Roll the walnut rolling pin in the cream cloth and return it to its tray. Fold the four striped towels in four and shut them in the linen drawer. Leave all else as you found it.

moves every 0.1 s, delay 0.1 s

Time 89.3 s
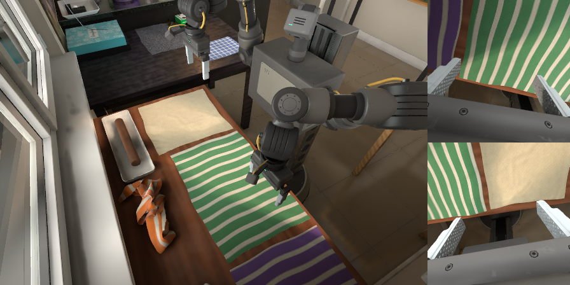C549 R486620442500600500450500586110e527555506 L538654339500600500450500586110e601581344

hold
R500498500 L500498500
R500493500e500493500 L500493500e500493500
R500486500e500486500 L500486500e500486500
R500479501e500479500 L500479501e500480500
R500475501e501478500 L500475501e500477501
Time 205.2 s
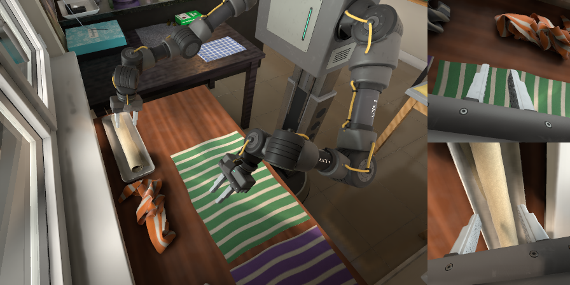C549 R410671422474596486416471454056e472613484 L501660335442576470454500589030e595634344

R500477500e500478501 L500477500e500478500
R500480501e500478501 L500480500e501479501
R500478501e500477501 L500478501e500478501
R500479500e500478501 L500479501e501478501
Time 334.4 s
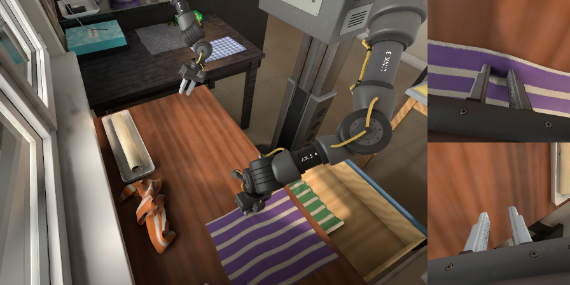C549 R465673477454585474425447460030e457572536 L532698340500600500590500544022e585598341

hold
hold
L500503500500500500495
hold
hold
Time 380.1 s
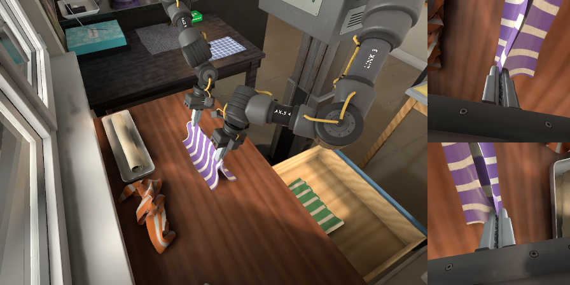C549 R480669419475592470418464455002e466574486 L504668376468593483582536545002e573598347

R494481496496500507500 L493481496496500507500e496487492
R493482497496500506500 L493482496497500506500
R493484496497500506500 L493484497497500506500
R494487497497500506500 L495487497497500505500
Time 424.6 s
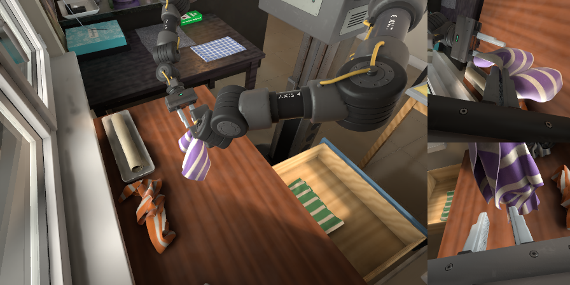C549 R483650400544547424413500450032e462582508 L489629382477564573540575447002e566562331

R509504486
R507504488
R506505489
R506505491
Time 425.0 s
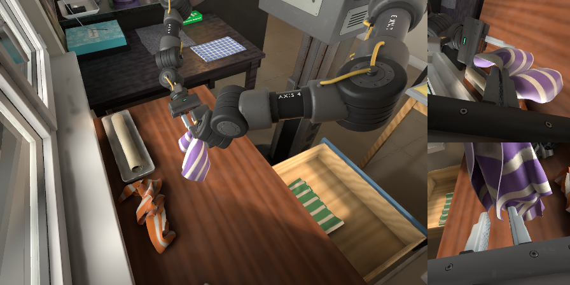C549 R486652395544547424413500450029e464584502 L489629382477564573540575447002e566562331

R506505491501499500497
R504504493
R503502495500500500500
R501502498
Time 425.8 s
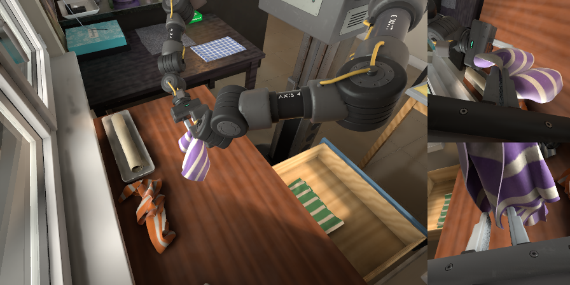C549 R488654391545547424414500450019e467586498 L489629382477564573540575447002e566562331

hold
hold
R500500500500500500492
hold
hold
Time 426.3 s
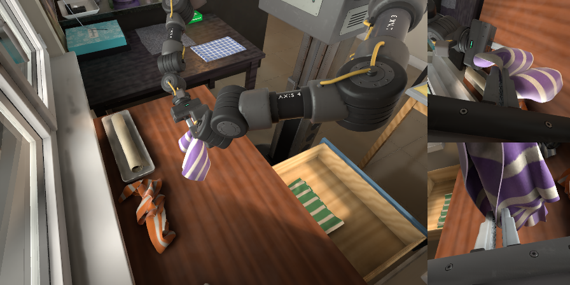C549 R488654391545547424414500450008e467586498 L489629382477564573540575447002e566562331

R501500500
R501500500500500500492
hold
hold
hold
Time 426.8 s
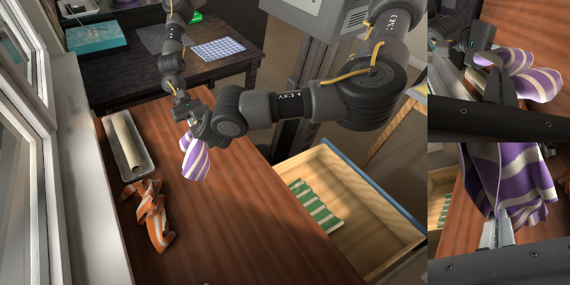C549 R488654391545547424414500450002e467586498 L489629382477564573540575447002e566562331

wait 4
R499498502501500501500 L500501500
R497496505502500502500 L501503499
R494492509503500502500 L502505499
R492490512504500502500 L503507498
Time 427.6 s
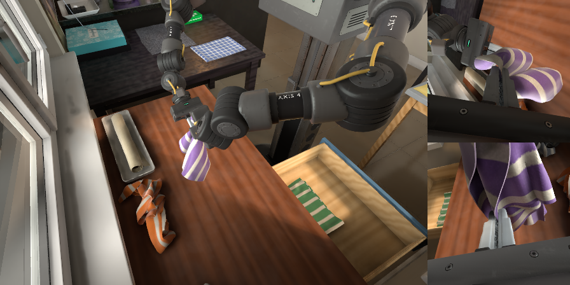C549 R488653392544549425414500450002e466585498 L489630382477564573540575447002e566562331

R490486514505500502500e487479510 L503509498
R490485517505500503500e486476511 L504510497
R489482518505500503500 L504511496
R489482518505500503500 L504511496
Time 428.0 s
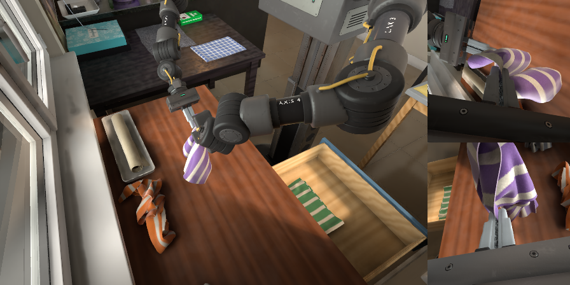C549 R484648398542555428413500450002e461577503 L491634381477564573540575447002e567564332

R489482516505499503500 L504511497
R490483515505499503500 L504510497
R491485512504500502500 L504508496
R493486509504500502500 L503506495500500500515
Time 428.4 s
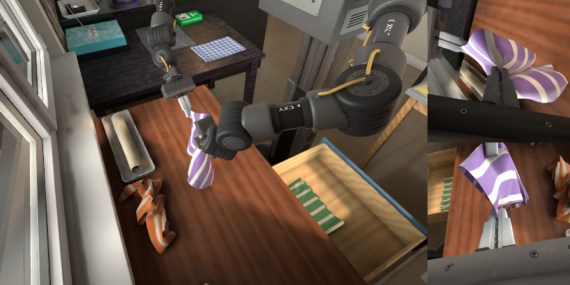C549 R479641404540562432414500450002e457568508 L492638380477564573540575447002e568566332

R495488506503500502500 L503505495
R496490505503500502500 L503504495499500499533
R496492505503500501500 L504503494
R499492502502500501500 L502500497
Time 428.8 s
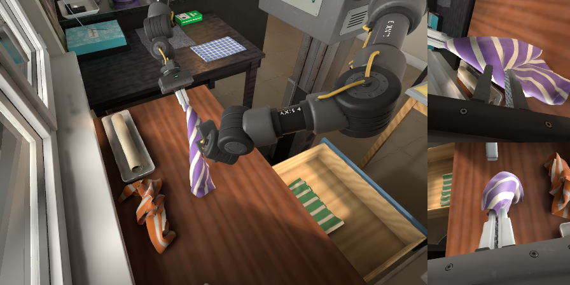C549 R478636407538566435414500450002e455563509 L493640378477564573540575447027e568567332

R499492501502500501500 L504500494500497500500
R499491500502500501500 L505499491500495500500
R499489500502500501500 L508498486500492500500
R499487500502500502500 L509498482500491500500
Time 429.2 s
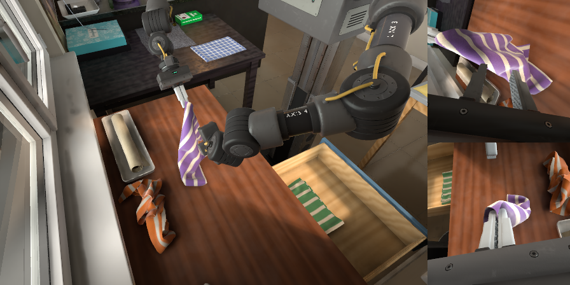C549 R477633407537568437414500450002e454559509 L494640375474564572543574449035e571567330

R497484501503500502500 L511497479500490500500
R496482501503500502500 L511496479500490500500
R496481502503500501500 L511497479500489500500
R496481502503500501500e498479497 L510498480500488501500
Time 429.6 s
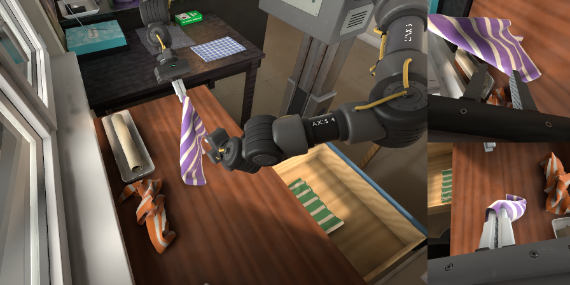C549 R476627407535571439414499450002e454554509 L498639368466565568549574454035e581568326

R495479501503500502500 L508498484500488501500
R496479500503499502500 L507498488501489499500
R496479500503499502500 L505500492503490496500
R495480501503500501500 L503502495505491492500
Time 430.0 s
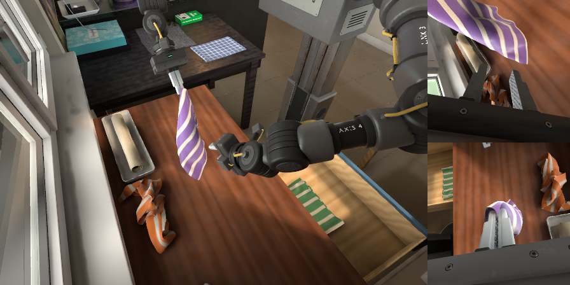C549 R474618408534574442414500449002e453546508 L502638361454564561557574464035e592569323

R495481501502500501500 L503504496506491489500
R496484501502500501500 L503505497507491489500
R496486501502500501500 L505507498507490488500
R498487500502500501500 L505509498508490488500e498501501
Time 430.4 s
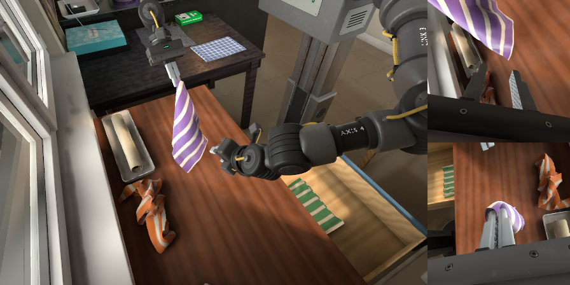C549 R472611408532577445414500449002e453539507 L503640359456565561570568479035e593569323

R499491500502500501500 L506510498508490487500
R499494500502500501500 L505511498508490487500
L505513499508489487500
L505513500508489487500
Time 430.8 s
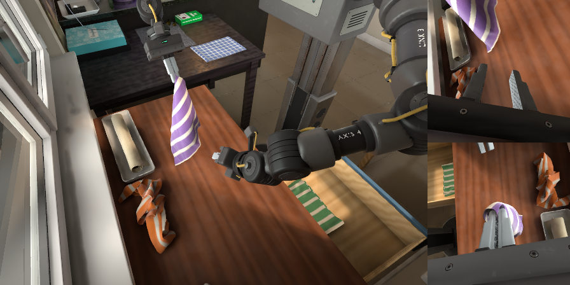C549 R471608408531579447414500450002e454536506 L505644358459566563583555497035e592571324

L505513500508490487500
L505513500508490487500
L505513499508490488500
L505512500508490488500
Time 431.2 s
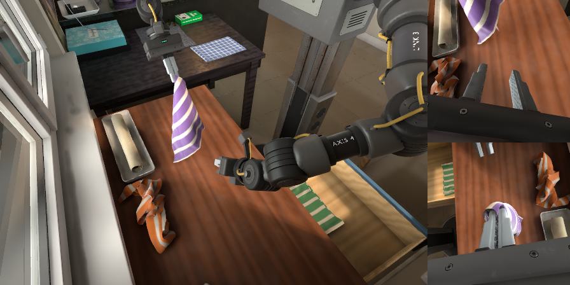C549 R471608408531579447414500450002e454535506 L507649358461566564591538515035e591574325

L505512501507490488500
L504512500507490488500
L504511500507491489500
L504510501506492490500
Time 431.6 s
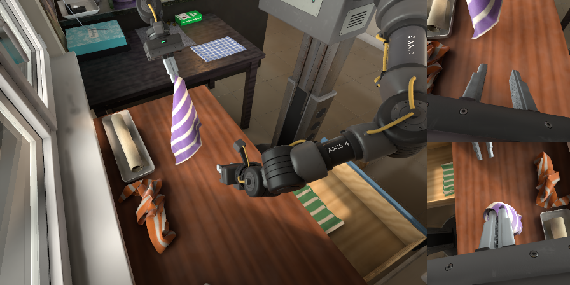C549 R471608408531579447414500449002e454535506 L509654358463566566593521532035e590577327

L503508501506492491500
L502506501505493491500
L502505500505494492500
L501503500504495493500
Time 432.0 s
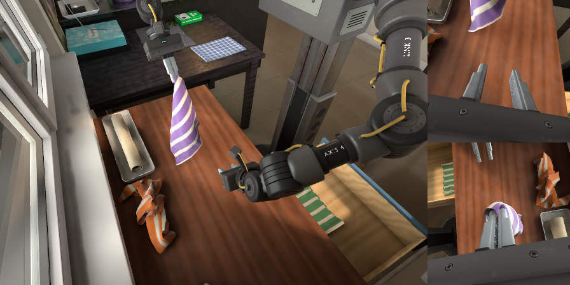C549 R471608408531579447414500449002e454535506 L510657358465565567591506542035e588580328

L501502500503496496500
hold
L500500501500500500500
L500499500
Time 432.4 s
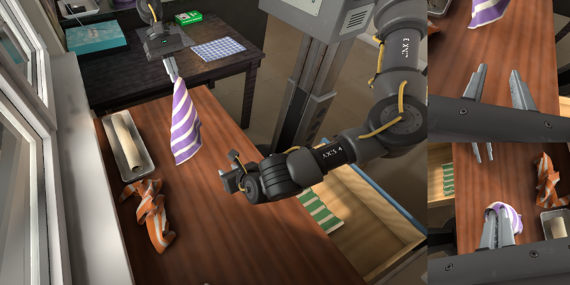C549 R471608408531579447414500449002e454535506 L510658358465564568589500546035e588581329

hold
hold
hold
hold
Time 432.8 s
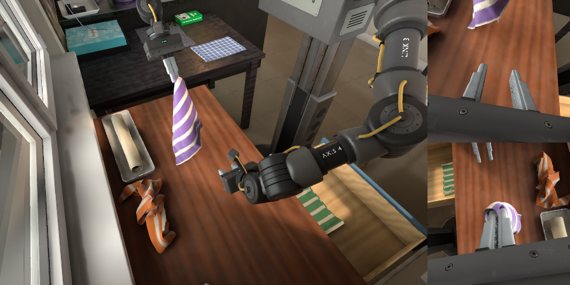C549 R471608408531579447414500449002e454535506 L510658358465564568589500546035e588581329

hold
hold
hold
hold
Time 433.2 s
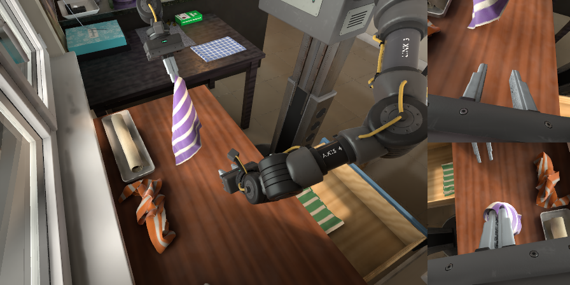C549 R471608408531579447414500449002e454535506 L510658358465564568589500546035e588581329

hold
hold
hold
hold
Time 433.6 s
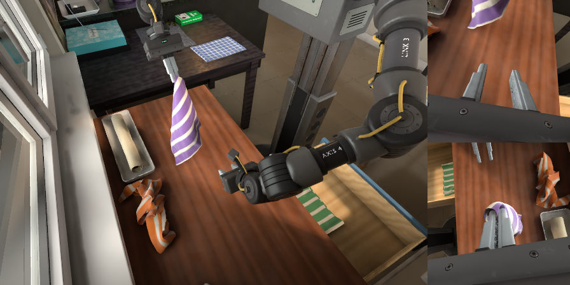C549 R471608408531579447414500449002e454535506 L510658358465564568589500546035e588581329

hold
hold
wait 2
R500500500499503501500 L500500501500497500500
R500500499498507501500 L500500502500495500500
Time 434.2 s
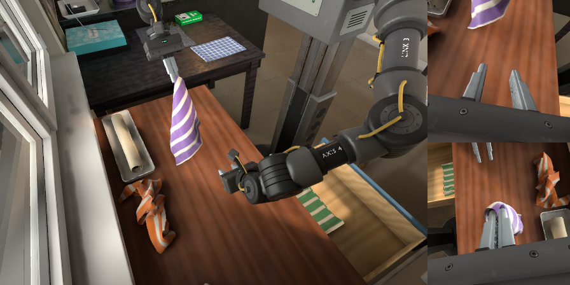C549 R471608408531579447414500449002e454535506 L510658358465564568589500546035e588581329

R499499499497509501500 L500500502500493500500
R499499499497510501500 L500500502500492501500
R498499498497511501500 L500500503500490501500
R498500497496512501500 L499500505500490501500
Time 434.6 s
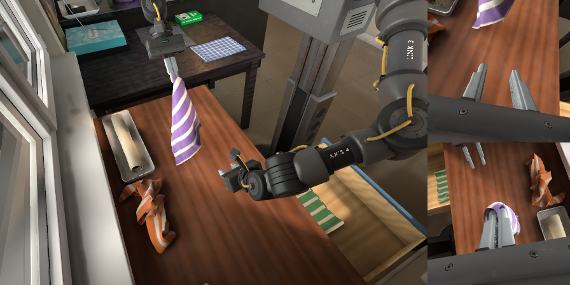C549 R471608407524577441409497459002e453537509 L510658359459564565585500553035e593583328

R497500496496513502500e499504506 L499500505500489501500
R496500496496514502500e499504505 L499500506501489501503
R496499496496515502500e500503501 L499501506501488501500
R496499495496515501500 L498501507500488501500
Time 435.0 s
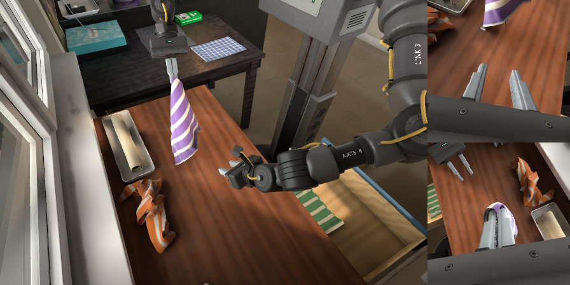C549 R470608406511575434403494476002e453539511 L510658361449564558576501565035e602586329

R496501495496516502500 L499502508500487501500
R495499494495516502500 L498499508500486501500
R495500494495516502500 L499501509500486501500
R495500494495517502500 L499501509500486501500
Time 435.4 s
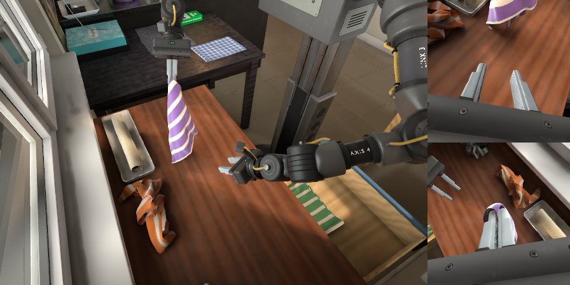C549 R468608404495571430400491498002e453542510 L509659364439563548563501578038e609590330

R494500494495518502500 L498500509501486502500
R494500494495518502500 L498500509501486502500
R494500493495518502500e505503480 L498501509500486501500
R494500493495518503500 L498501510500485501503
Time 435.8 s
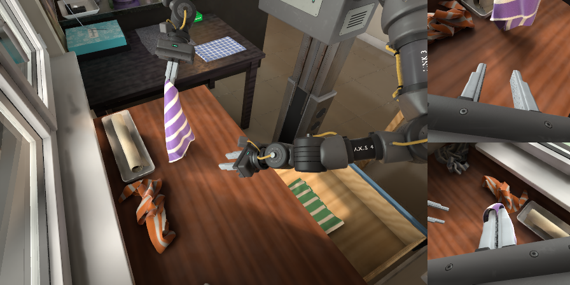C549 R465608401476566428403489522002e453545506 L508659367430562536547502588038e615594333

R494500493495518503500 L498501510500485501500
R494500493495518502500 L498501510500485501500
R494500493495518502500 L498500510500485501500
R494500493495518502500 L498501510500486501500
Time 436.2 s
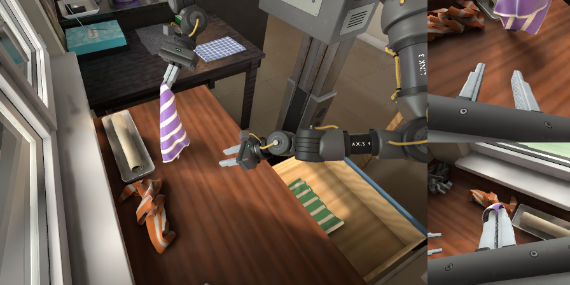C549 R463608398457560432412489546002e456547496 L508659371423561521527502596041e618599337

R495500493495518502500e515509464 L498501510500486501500e502516514
R495500493496517502500 L498501509500486502500e501517515
R495499493496517503500 L499501509500486502500e501519518
R495500495496516502500 L499501509500487501500e501520520
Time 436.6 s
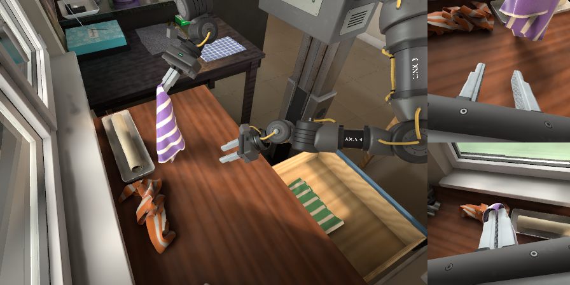C549 R461608395440554441426491566002e461551483 L507659375420560505508502600041e619606342

R497500497497510502500e515530484 L499500505500492500500
Re508538501
Re506542510 L499500501
R498500501500501500500e507540510
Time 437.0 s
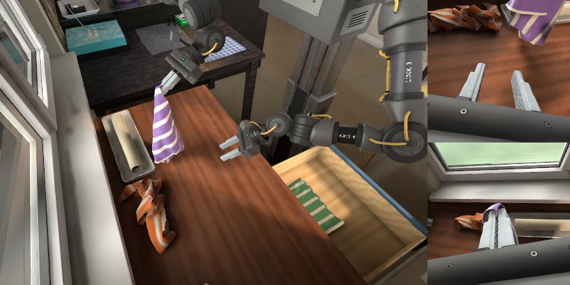C549 R460608394431550448436492577002e467562476 L507660377420559496496502600041e620611347

Re508539510
Re508534511
Re507531512
Re505525513
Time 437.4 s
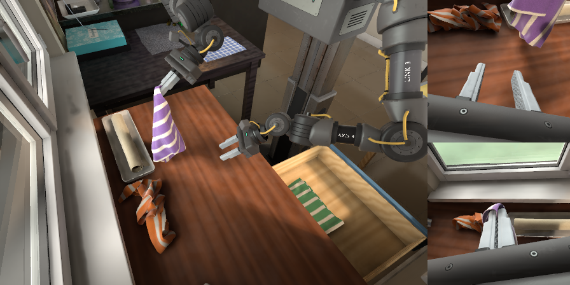C549 R459608394431551449437492577002e470577480 L506660377420559496496502600041e620611348

Re504521513
R499499499498504501500 L499500502500496501500
R498499497497510502500 L499500505500491501503
R497499495496513502500 L499501507501489501500
